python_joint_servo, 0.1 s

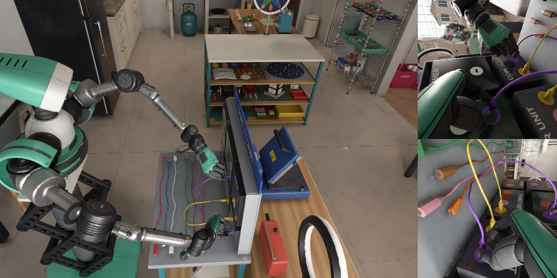R joints 90 38 -121 48 5 42 18, 689 -248 846, 74 14 -66, -19 98 0, 2, tips 15 36 125, 16 60 126, 6 45 62, -10 43 56, -22 42 51. L joints 123 -3 -148 68 62 8 18, 686 -77 993, 75 -1 -66, 1 100 -1, 2, tips 16 -35 124, 16 -58 126, 7 -45 63, -10 -43 55, -22 -42 51. Torso joints 262. Base. Camera 569 -889 1840, 5 78 -62, 100 -5 2
right.servo_j([1.564, 0.660, -2.120, 0.844, 0.082, 0.739, 0.316])
right.gripper.move(0.002)
right.move_thumb(0.015, 0.036, 0.125)
right.move_index(0.016, 0.060, 0.126)
right.move_middle(0.006, 0.045, 0.062)
right.move_ring(-0.010, 0.043, 0.056)
right.move_little(-0.022, 0.042, 0.051)
left.servo_j([2.139, -0.044, -2.578, 1.182, 1.082, 0.132, 0.320])
left.gripper.move(0.002)
left.move_thumb(0.016, -0.035, 0.124)
left.move_index(0.016, -0.058, 0.126)
left.move_middle(0.007, -0.045, 0.063)
left.move_ring(-0.010, -0.043, 0.055)
left.move_little(-0.022, -0.042, 0.051)
torso.move(0.262)
base.move(0.000, 0.000, 0.000)

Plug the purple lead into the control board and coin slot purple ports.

right.servo_j([1.561, 0.654, -2.119, 0.833, 0.083, 0.743, 0.316])
right.gripper.move(0.000)
right.move_thumb(0.017, 0.053, 0.119)
right.move_index(0.019, 0.043, 0.120)
right.move_middle(0.006, 0.046, 0.063)
right.move_ring(-0.011, 0.042, 0.056)
left.servo_j([2.136, -0.048, -2.584, 1.174, 1.082, 0.136, 0.324])
left.gripper.move(0.000)
left.move_thumb(0.017, -0.050, 0.118)
left.move_index(0.018, -0.041, 0.120)
